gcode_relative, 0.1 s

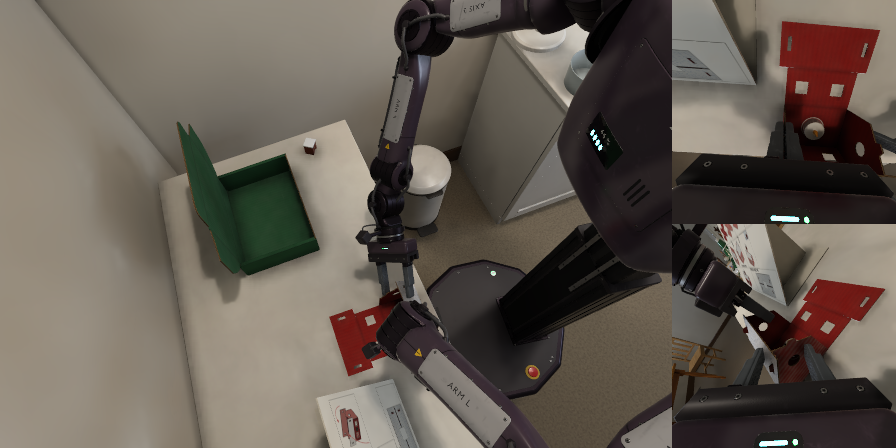R 382 -32 85, 7 85 -52, 71 -41 -57, 57. L 393 88 73, 0 1 -100, 11 -99 -1, 2. Base. Camera 494 212 994, -1 -44 -90, -98 19 -9

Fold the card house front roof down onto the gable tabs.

T1 G91 G1 X-0.9 Y-7.5 Z9.2 A0.0 B0.0 C0.0 S55.3
T2 G91 G1 X0.0 Y0.0 Z0.0 A0.0 B0.0 C0.0 S0.0
